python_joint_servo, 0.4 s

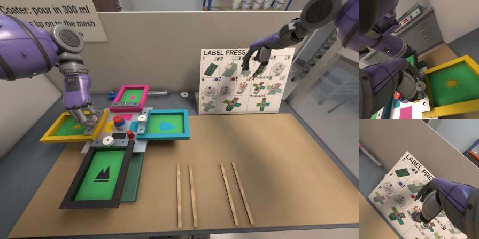R joints 143 58 -112 86 94 -54 14, 618 -304 229, 0 0 -100, 97 25 0, 39, tips 15 20 124, 24 73 125, 6 74 125, -10 40 66. L joints 132 47 -111 78 125 -109 -138, 461 289 155, 0 0 -100, 98 21 0, 27, tips 14 -26 124, 24 -67 125, 6 -68 125, -10 -43 55. Torso joints 389. Base. Head -3 50. Camera 177 -4 465, 65 -3 -76, -4 -100 0
right.servo_j([2.503, 1.018, -1.947, 1.506, 1.646, -0.938, 0.238])
right.gripper.move(0.039)
right.move_thumb(0.015, 0.020, 0.124)
right.move_index(0.024, 0.073, 0.125)
right.move_middle(0.006, 0.074, 0.125)
right.move_ring(-0.010, 0.040, 0.066)
left.servo_j([2.306, 0.827, -1.941, 1.358, 2.181, -1.904, -2.410])
left.gripper.move(0.027)
left.move_thumb(0.014, -0.026, 0.124)
left.move_index(0.024, -0.067, 0.125)
left.move_middle(0.006, -0.068, 0.125)
left.move_ring(-0.010, -0.043, 0.055)
torso.move(0.389)
base.move(0.000, 0.000, 0.000)
head.move(-0.044, 0.868)

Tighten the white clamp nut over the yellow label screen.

right.servo_j([2.470, 1.023, -1.910, 1.506, 1.627, -0.949, 0.240])
right.move_thumb(0.015, 0.019, 0.124)
left.servo_j([2.321, 1.077, -1.927, 1.480, 2.338, -1.515, -1.709])
left.gripper.move(0.030)
left.move_thumb(0.015, -0.024, 0.124)
left.move_index(0.024, -0.069, 0.125)
left.move_middle(0.006, -0.069, 0.125)
left.move_ring(-0.010, -0.041, 0.061)
torso.move(0.392)
